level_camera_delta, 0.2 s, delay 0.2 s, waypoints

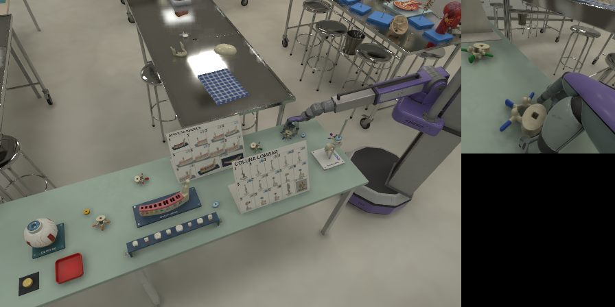R 418 1367 1346, -23 88 -40, -86 0 51, 35, tips 15 10 122, 15 84 123, 7 37 87, -9 31 78, -18 32 70. Base. Camera 1390, 2 76 65, 100 -3 0

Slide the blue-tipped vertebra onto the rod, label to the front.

R500500499500500500492t500503500i500490500m500500500r500500499l501500500 B500500500
